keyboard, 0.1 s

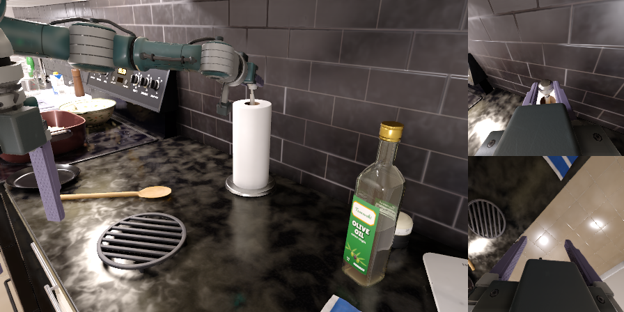R -219 206 274, 0 100 0, -16 0 -99, 80. L 45 145 803, 33 33 88, 94 0 -35, 31. Camera 436, 0 39 92, 100 0 0

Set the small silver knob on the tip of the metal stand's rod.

L> s1 x10
